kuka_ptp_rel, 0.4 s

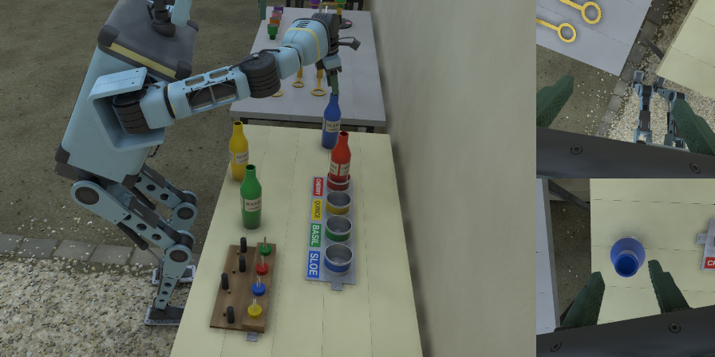R joints 131 -4 -89 50 -91 90 -132, 638 34 230, 21 1 -98, 9 -100 1, 50. L joints 15 135 34 103 135 -92 33, 422 327 379, 0 0 -100, 0 -100 0, 110. Torso joints 373. Base. Camera 347 -1322 945, 5 78 -63, 100 -6 1

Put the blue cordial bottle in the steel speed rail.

R: PTP_REL {A1 -3.36, A2 -0.42, A3 -1.55, A4 -0.81, A5 -1.70, A6 -3.19, A7 -0.31}
L: PTP_REL {A1 0.07, A2 -0.04, A3 -0.01, A4 0.06, A5 0.00, A6 -0.02, A7 0.03}
